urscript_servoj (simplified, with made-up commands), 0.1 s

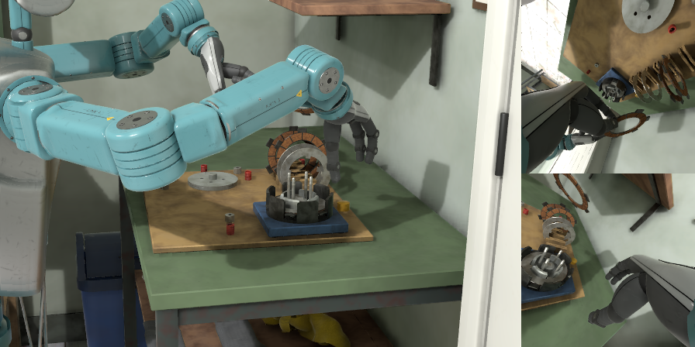R joints 116 80 -82 91 104 -62 -17, 585 -437 157, 15 7 -99, 88 44 17, 70, tips 15 4 124, 21 89 125, 4 89 125. L joints 107 6 -66 96 70 -68 -98, 565 -148 228, 82 -53 -24, 51 46 73, 0, tips 15 -40 124, 17 -53 125, 6 -45 63. Torso joints 139. Base. Camera -154 -1614 561, 42 86 -29, 90 -44 1
right: servoj([2.0241, 1.4032, -1.4243, 1.5888, 1.8199, -1.0782, -0.2923])
right: rq_move(69)
right: set_thumb([0.015, 0.004, 0.124])
right: set_index([0.021, 0.089, 0.125])
right: set_middle([0.004, 0.089, 0.125])
left: servoj([1.8692, 0.1018, -1.1449, 1.6749, 1.2223, -1.1886, -1.7124])
left: rq_move(255)
left: set_thumb([0.015, -0.040, 0.124])
left: set_index([0.017, -0.053, 0.125])
left: set_middle([0.006, -0.045, 0.063])
set_torso([0.139])
set_base([0.000, 0.000, 0.0000])

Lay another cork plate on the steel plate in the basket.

right: rq_move(68)
left: servoj([1.8670, 0.0659, -1.1958, 1.6598, 1.1875, -1.1496, -1.8436])
left: set_thumb([0.017, -0.050, 0.121])
left: set_index([0.018, -0.044, 0.122])
left: set_middle([0.006, -0.045, 0.062])
set_base([0.000, 0.000, -0.0001])
